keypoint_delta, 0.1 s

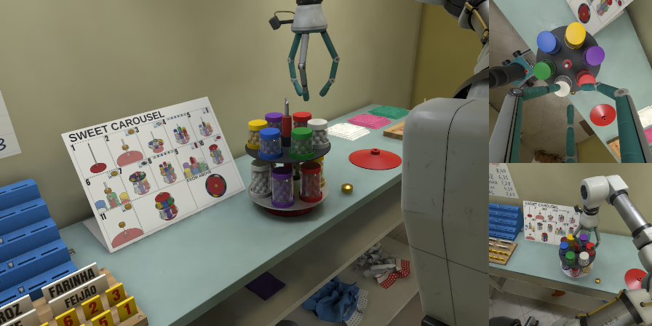R 148 226 902, 1 100 -1, 40 1 92, 49, tips 0 -31 200, 27 15 199, -27 15 199. Base. Camera 527, -3 41 91, 100 6 0

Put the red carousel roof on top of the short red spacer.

R557538524497500501502500499t500500500i500500500m500500500 B500500500
